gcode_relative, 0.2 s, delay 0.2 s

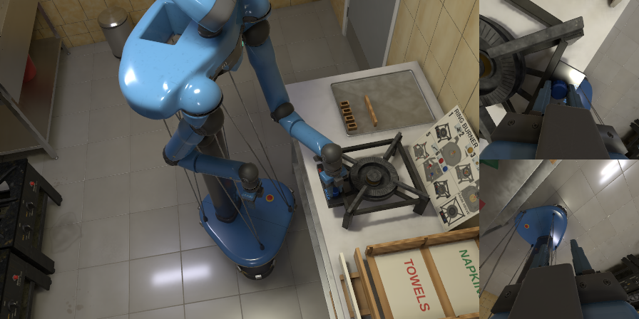R 193 -216 109, 0 0 -100, 0 -100 0, 44. L 492 -80 132, 14 -12 -98, -66 -75 0, 32. Base. Camera 633 -945 1716, -30 47 -83, 92 37 -12

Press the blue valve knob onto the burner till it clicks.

T2 G91 G1 X0.0 Y-0.1 Z-3.1 A0.0 B0.0 C0.0 S0.1
